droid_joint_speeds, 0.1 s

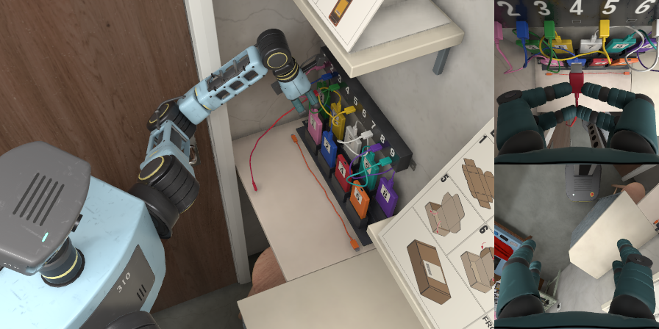R joints 150 29 -103 96 144 -103 -23, 330 -81 565, 0 0 -100, 0 100 0, 112, tips 19 -66 131, 19 66 131, -19 66 131, -19 -66 131. L joints -54 41 94 109 66 -102 99, 158 680 329, 25 29 -92, 75 -66 -1, 9, tips 19 13 107, 19 -13 107, -19 -6 109, -19 5 108. Torso joints 850. Base. Camera 502 -124 1240, -34 50 -80, 87 49 -6

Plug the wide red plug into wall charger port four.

[0.00, -0.01, 0.00, -0.02, 0.00, -0.01, -0.01, 0.00, 0.000, 0.000, 0.000, 0.000, 0.000, 0.000, 0.000, 0.000, 0.000, 0.000, 0.000, 0.000, 0.15, 0.58, -0.41, -0.86, -0.08, -0.18, -0.13, 1.00, 0.000, 0.000, 0.000, 0.000, 0.000, 0.000, 0.000, 0.000, 0.000, 0.000, 0.000, 0.000, -0.005, 0.000, 0.000, 0.00]
